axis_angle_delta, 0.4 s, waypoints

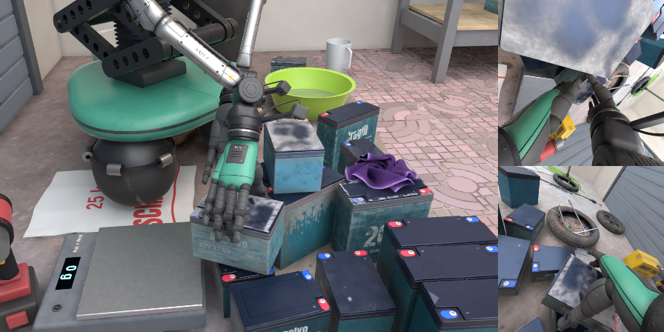R 527 -251 181, 14 5 -99, 33 -94 0, 96, tips 23 -17 121, 25 138 103, 3 106 127, -15 125 114, -37 122 87. L 439 -228 278, 37 -91 18, -20 12 97, 33, tips 56 -104 75, 27 -144 97, 6 -159 94, -17 -145 97, -40 -123 85. Camera 936 -777 671, -53 68 -50, 78 62 1

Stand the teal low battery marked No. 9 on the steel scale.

right position: -0.2 0.5 0.0; rotation: 0.83 0.24 -0.51 0.5; gripper: 7.1; thumb: 0.4 4.9 0.5; index: 0.0 0.0 0.0; middle: -0.1 -1.5 0.2; ring: 0.0 0.0 0.0; little: 0.0 0.0 0.1
left position: 0.0 0.0 0.0; gripper: 3.3; thumb: 0.0 0.0 0.0; index: 0.0 0.0 0.0; middle: -0.1 -0.1 0.0; ring: 0.0 -0.1 -0.1; little: 0.0 0.0 0.0
